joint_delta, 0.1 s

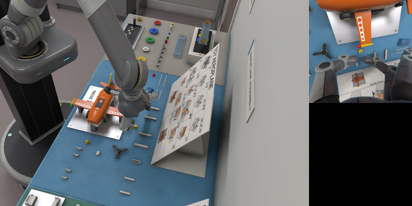R joints -21 30 -21 105 7 64 -137, 563 88 67, -10 16 -98, -27 94 18, 12, tips 0 -19 158, 30 122 160, 0 17 160, -30 125 157. Torso joints 654. Base. Camera 1006 -385 887, -40 53 -75, 75 66 7

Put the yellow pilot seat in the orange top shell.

R518515524503510471406501t500500500i500504496m500500499r500500500 B500500500
